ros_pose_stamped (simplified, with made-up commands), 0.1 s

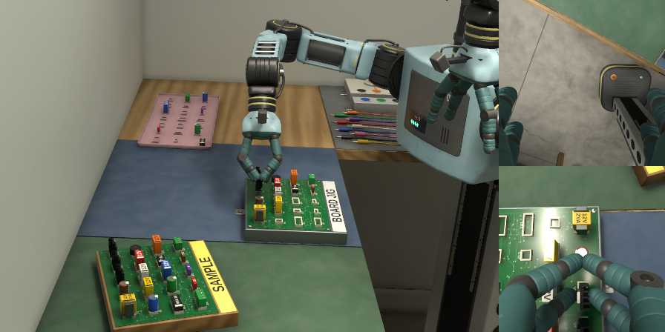R 515 -53 97, 21 45 -87, 90 -44 -1, 0, tips 19 -6 131, 19 8 130, -19 13 131, -19 -13 131. L 403 403 355, 0 0 -100, 0 -100 0, 112, tips 19 66 131, 19 -66 131, -19 -66 131, -19 66 131. Base. Camera 1200 1217 755, -42 -81 -40, -90 44 5
right_pose: {position: {x: 0.5153, y: -0.0533, z: 0.0967}, orientation: {x: -0.822, y: -0.508, z: -0.215, w: 0.141}}
right_gripper: {position: 0.0000}
right_thumb: {thumb_x: 0.0187, thumb_y: -0.0056, thumb_z: 0.1306}
right_index: {index_x: 0.0186, index_y: 0.0076, index_z: 0.1301}
right_middle: {middle_x: -0.0186, middle_y: 0.0134, middle_z: 0.1307}
right_ring: {ring_x: -0.0186, ring_y: -0.0126, ring_z: 0.1310}
left_pose: {position: {x: 0.4026, y: 0.4031, z: 0.3547}, orientation: {x: 1.000, y: 0.000, z: 0.000, w: 0.001}}
left_gripper: {position: 0.1117}
left_thumb: {thumb_x: 0.0186, thumb_y: 0.0661, thumb_z: 0.1311}
left_index: {index_x: 0.0186, index_y: -0.0661, index_z: 0.1310}
left_middle: {middle_x: -0.0186, middle_y: -0.0661, middle_z: 0.1310}
left_ring: {ring_x: -0.0186, ring_y: 0.0661, ring_z: 0.1310}
base: {forward: 0.0000, left: 0.0000, turn_left: 0.000}

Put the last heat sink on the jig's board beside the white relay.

right_pose: {position: {x: 0.5146, y: -0.0533, z: 0.0771}, orientation: {x: -0.822, y: -0.508, z: -0.215, w: 0.142}}
right_thumb: {thumb_x: 0.0187, thumb_y: -0.0030, thumb_z: 0.1297}
right_index: {index_x: 0.0186, index_y: 0.0042, index_z: 0.1286}
right_middle: {middle_x: -0.0186, middle_y: 0.0086, middle_z: 0.1289}
right_ring: {ring_x: -0.0186, ring_y: -0.0069, ring_z: 0.1291}
left_pose: {position: {x: 0.4026, y: 0.4030, z: 0.3547}, orientation: {x: 1.000, y: 0.000, z: -0.001, w: 0.001}}
base: {forward: -0.0001, left: 0.0000, turn_left: 0.000}
